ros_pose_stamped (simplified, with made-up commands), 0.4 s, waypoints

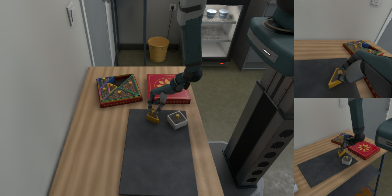R 515 44 897, 29 46 -84, 81 -59 -5, 2, tips 15 35 124, 16 61 125, 7 44 65. Base. Camera 604 692 1564, -6 -74 -67, -100 7 2
pose: {position: {x: 0.5146, y: 0.0444, z: 0.8966}, orientation: {x: -0.859, y: -0.427, z: -0.240, w: 0.149}}
gripper: {position: 0.0024}
thumb: {thumb_x: 0.0152, thumb_y: 0.0347, thumb_z: 0.1245}
index: {index_x: 0.0160, index_y: 0.0605, index_z: 0.1253}
middle: {middle_x: 0.0067, middle_y: 0.0435, middle_z: 0.0654}
base: {forward: 0.0000, left: 0.0000, turn_left: 0.000}

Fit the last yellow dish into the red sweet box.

pose: {position: {x: 0.5138, y: 0.0435, z: 0.8940}, orientation: {x: -0.853, y: -0.453, z: -0.219, w: 0.139}}
gripper: {position: 0.0000}
thumb: {thumb_x: 0.0155, thumb_y: 0.0406, thumb_z: 0.1230}
index: {index_x: 0.0168, index_y: 0.0549, index_z: 0.1237}
middle: {middle_x: 0.0066, middle_y: 0.0435, middle_z: 0.0649}
base: {forward: -0.0001, left: 0.0000, turn_left: 0.000}
